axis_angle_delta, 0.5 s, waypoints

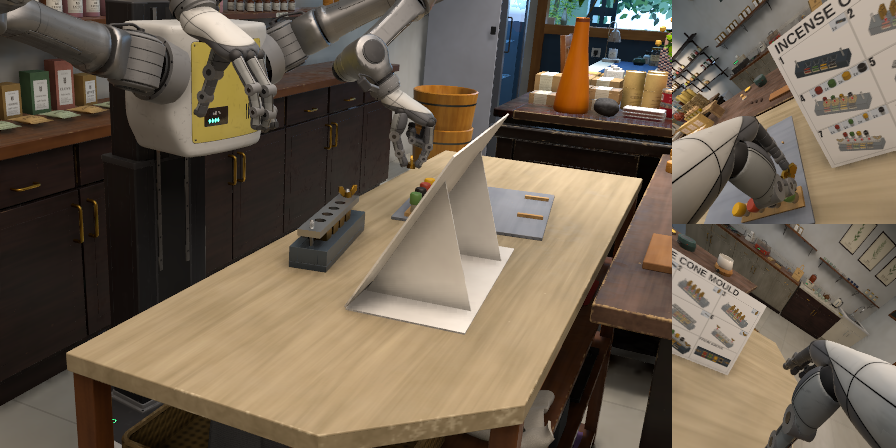R 561 -451 1144, 0 0 -100, 100 0 0, 104, tips 9 -10 133, 25 112 135, 6 113 135, -11 113 131. L 541 105 980, 0 0 -100, -86 -50 0, 5, tips 16 -35 133, 17 -64 135, 7 -48 68, -11 -47 60. Base. Camera 1300 -1254 1337, -54 78 -31, 81 58 4

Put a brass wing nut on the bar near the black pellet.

right position: 0.0 0.0 0.0; rotation: -0.02 -0.39 -0.92 0.2; thumb: 0.0 0.0 0.0; index: 0.0 0.0 0.0; middle: 0.0 0.0 0.0; ring: 0.0 0.0 0.0
left position: -0.2 -14.6 0.0; rotation: -0.21 0.07 -0.98 1.6; gripper: 0.0; thumb: 0.0 -0.9 -0.3; index: 0.1 0.9 -0.3; middle: 0.0 0.0 0.0; ring: -0.1 0.1 0.1
base: 0.0 0.0 0.0
